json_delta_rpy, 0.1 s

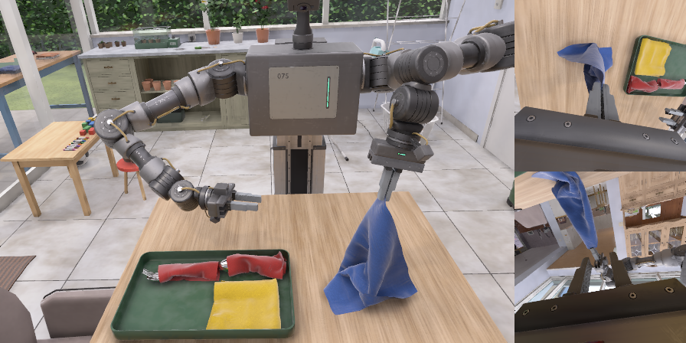R 426 -143 200, 18 98 0, -98 18 0, 31. L 545 165 300, 13 -20 -97, -4 -98 20, 2. Base. Camera 1267 -65 756, -88 -7 -48, -6 100 -4

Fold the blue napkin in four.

{"left": {"position": {"x": -3.8, "y": -2.8, "z": 14.3}, "rotation": {"roll": -1.0, "pitch": -0.5, "yaw": -2.0}, "grip": 0.03}}
